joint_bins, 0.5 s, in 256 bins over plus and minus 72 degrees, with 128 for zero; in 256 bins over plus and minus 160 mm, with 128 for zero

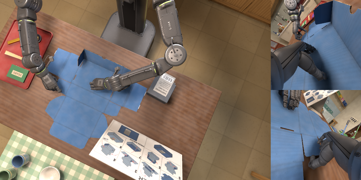R joints 64 32 -73 67 92 -42 -31, 637 -112 2, 6 14 -99, 61 78 15, 29, tips 13 11 90, 13 68 91, 5 37 62, -8 34 55, -18 32 50. L joints 75 44 -93 92 99 -43 -34, 529 105 13, 2 -2 -100, -30 95 -3, 81, tips 13 8 102, 18 -89 104, 3 -89 105, -11 -90 102, -24 -88 86. Torso joints 659. Base. Camera 607 341 1047, -12 -5 -99, -41 91 1

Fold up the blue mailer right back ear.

114 127 151 120 158 125 98 84 128 128 128 128 128 128 128 128 128 128 128 128 128 128 128 128 128 128 128 128 128 128 255 128 128 128 128 128 128 128 128 128 128 128 128 128 128 128 128 128 128 128
